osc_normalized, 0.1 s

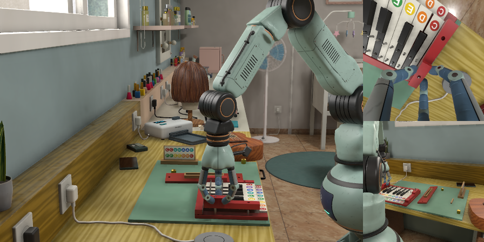R 376 264 70, -1 -4 -100, 0 100 -4, 25, tips 0 -23 147, 17 11 146, -17 10 146. Base. Camera 371 1483 521, 8 -98 -20, -100 -8 -1

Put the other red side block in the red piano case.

[0.000, 0.000, -0.015, 0.000, 0.000, 0.000, 0.85, 0.000, 0.000, 0.000, 0.000, 0.000, 0.000, 0.000, 0.000, 0.000, 0.000, 0.000, 0.000]
